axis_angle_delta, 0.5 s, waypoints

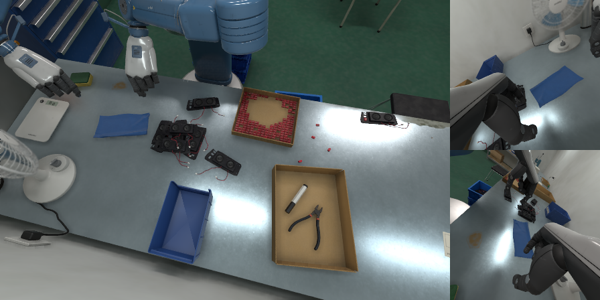R 567 -412 149, -1 -5 -100, 25 97 -5, 41, tips 21 23 177, 21 109 178, 9 61 105, -14 57 94, -30 56 85. L 478 -106 147, -3 -11 -99, -98 -19 5, 41, tips 21 -23 177, 21 -110 178, 9 -62 106, -14 -57 94, -30 -56 84. Camera 964 366 830, -36 -10 -93, -22 98 -2

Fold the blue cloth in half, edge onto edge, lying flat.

done
